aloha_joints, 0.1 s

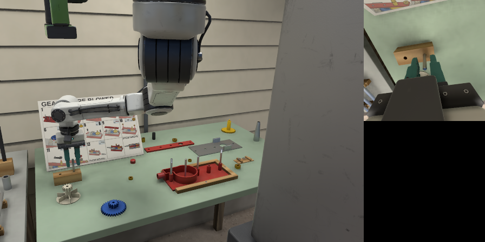R joints 25 61 -98 90 61 -83 68, 846 164 78, 0 0 -100, 2 -100 0, 26. Torso joints 563. Base. Camera -208 242 609, 84 -43 -33, -45 -89 4
[0.437, 1.064, -1.705, 1.570, 1.061, -1.456, 1.182, 0.27, 0.563, 0.000, 0.000, 0.000]

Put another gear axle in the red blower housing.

[0.438, 1.064, -1.705, 1.572, 1.060, -1.456, 1.183, 0.00, 0.563, 0.000, 0.000, 0.000]
